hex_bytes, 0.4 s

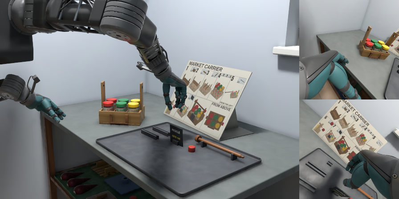R 95 328 1182, 6 100 -8, 79 0 62, 25, tips 15 27 125, 24 67 125, 6 67 125, -10 40 66. L -359 389 1221, 69 72 -4, 10 -15 -98, 96, tips 15 12 123, 21 -106 124, 4 -106 125, -13 -107 122. Base. Camera 474, 0 25 97, 100 0 0

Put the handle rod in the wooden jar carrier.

3C493D8DA8087AF828BDD800800800800800800800800800800800800800800800800800800000800800800800800800800800800800800800800800800
